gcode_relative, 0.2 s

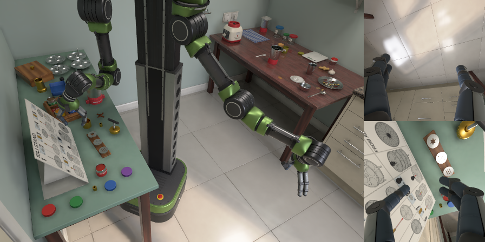R 373 -220 203, 0 0 -100, -51 86 0, 59, tips 0 -39 145, 12 37 147, -12 37 147. L 230 820 126, 5 13 -99, -89 -44 -11, 126, tips 0 75 145, 12 -74 147, -12 -74 147. Base. Camera 1036 523 1012, -72 -22 -66, -35 94 6

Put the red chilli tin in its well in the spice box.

T1 G91 G1 X-0.1 Y0.4 Z0.1 A0.0 B0.0 C0.0 S59.1
T2 G91 G1 X0.0 Y0.5 Z-0.4
M100 (base) 8.0 28.6 6.0
